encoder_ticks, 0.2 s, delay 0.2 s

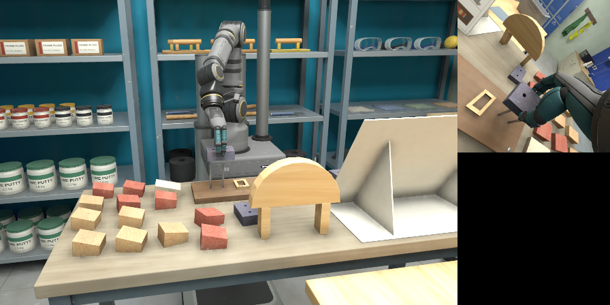R joints 37 -8 14 127 29 30 -42, 430 -102 138, 0 0 -100, 100 -4 0, 44, tips 12 11 105, 17 68 105, 3 68 105. Torso joints 521. Base. Camera 1356 -249 423, -94 17 -30, 18 98 -1
2468,1954,2202,3489,2381,2384,1569,44,12,11,105,17,68,105,3,68,105,521,0,0,2048

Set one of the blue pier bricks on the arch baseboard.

2463,1948,2153,3512,2448,2402,1443,29,15,38,98,17,50,102,4,57,102,521,0,0,2048
